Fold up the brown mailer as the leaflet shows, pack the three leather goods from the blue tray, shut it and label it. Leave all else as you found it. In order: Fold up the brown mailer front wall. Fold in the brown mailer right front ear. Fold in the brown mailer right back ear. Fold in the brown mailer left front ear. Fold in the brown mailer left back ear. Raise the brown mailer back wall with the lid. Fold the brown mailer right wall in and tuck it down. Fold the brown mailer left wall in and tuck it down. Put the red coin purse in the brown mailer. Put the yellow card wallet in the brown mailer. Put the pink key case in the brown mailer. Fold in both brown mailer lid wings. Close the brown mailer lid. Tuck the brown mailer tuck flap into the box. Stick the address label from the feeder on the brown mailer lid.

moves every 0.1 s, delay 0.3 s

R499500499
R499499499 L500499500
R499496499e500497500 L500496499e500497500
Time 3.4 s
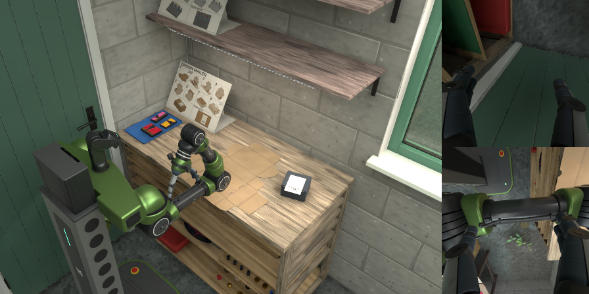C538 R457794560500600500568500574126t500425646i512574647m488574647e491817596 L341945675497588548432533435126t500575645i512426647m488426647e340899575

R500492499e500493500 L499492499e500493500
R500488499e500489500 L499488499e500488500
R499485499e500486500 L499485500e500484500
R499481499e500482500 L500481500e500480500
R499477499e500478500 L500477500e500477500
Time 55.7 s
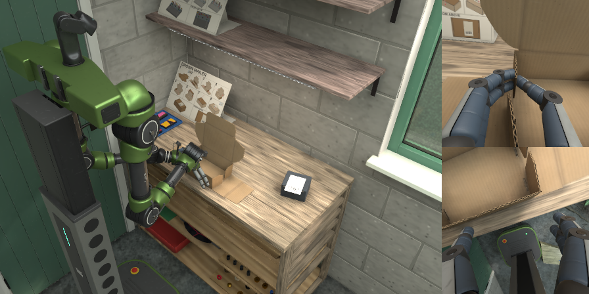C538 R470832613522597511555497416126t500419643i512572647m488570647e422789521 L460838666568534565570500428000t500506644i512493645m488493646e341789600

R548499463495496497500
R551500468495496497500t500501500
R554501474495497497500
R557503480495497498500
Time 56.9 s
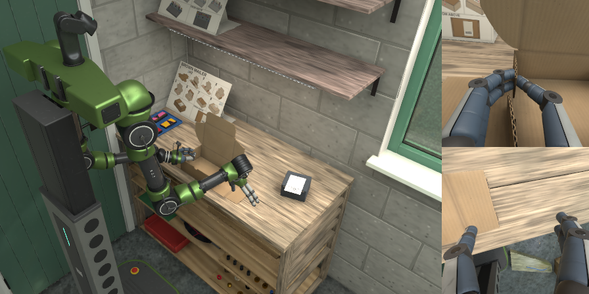C538 R525833584529596499564480425126t500425645i512574646m488574646e441788535 L460838666568534565570500428000t500506644i512493645m488493646e341789600

R511510494
R505505497500500499500
hold
hold
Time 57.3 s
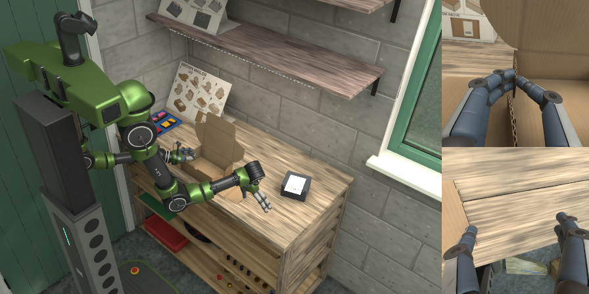C538 R536839579530595498564478427126t500425645i512574646m488574646e450786537 L460838666568534565569500428000t500506644i512493645m488493646e341789600

hold
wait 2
R500500502
R501501502
hold
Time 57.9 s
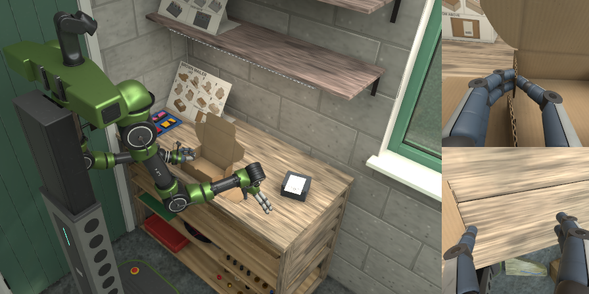C538 R537840579530595498564478427126t500425645i512574646m488574646e451786537 L460838666568534565570500428000t500506644i512493645m488493646e341789600

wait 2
R500500501 L500511500499500502500
L499511499498500502500
L498511499497500503500
L498511498
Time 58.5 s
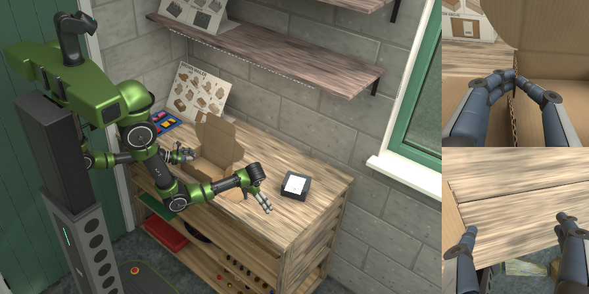C538 R537840579530595498564478427126t500425645i512574646m488574646e451786537 L460838666568534565570500428000t500506644i512493645m488493646e341789600

L497511498497500503500
L497511498497500503500
hold
L498510498
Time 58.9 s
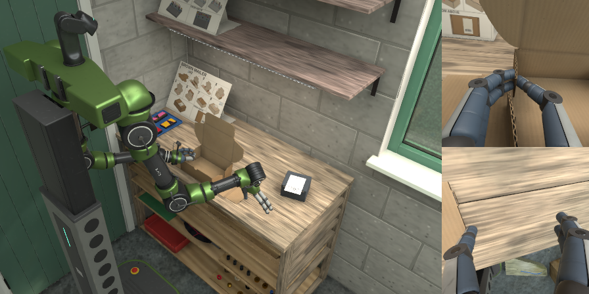C538 R537840579530595498564478427126t500425645i512574646m488574646e451786537 L459838666567536565570499428000t500506644i512493645m488493646e341789600

hold
hold
R503504503500498500500
R506508506500496500500
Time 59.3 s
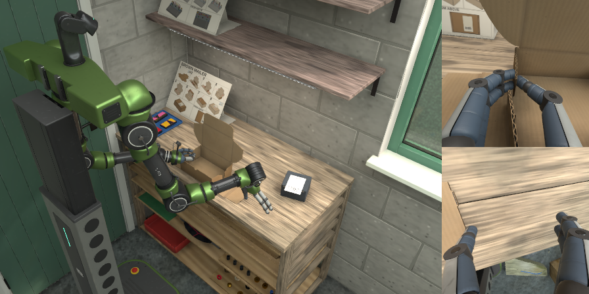C538 R537840579530595498564478427126t500425645i512574646m488574646e451786537 L459839665567538564570498429000t500507644i512493645m488493646e340789600

R508511509500495500500
R508511509500495500500
R504507508
R498503507
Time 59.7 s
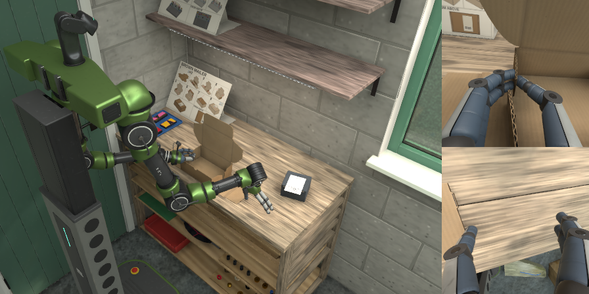C538 R538842580530595499566478428126t500425645i512574646m488574646e452786538 L459839665567538564570498429000t500507644i512493645m488493646e340789600

R494501506
R493500506
R494495505
R495489504
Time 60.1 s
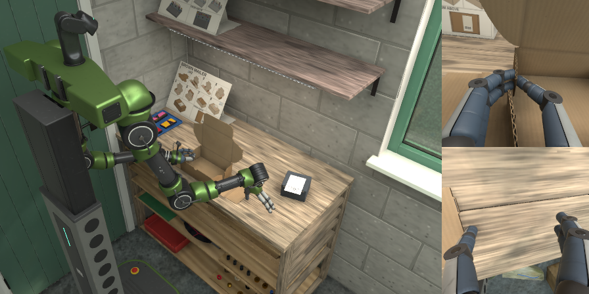C538 R540844583530595500569478431126t500425645i512574646m488574646e455785539 L459839665567538564570498429000t500507644i512493645m488493646e340789600

R495483504
R493480505
R491478508t500497499
R488477510t500495498
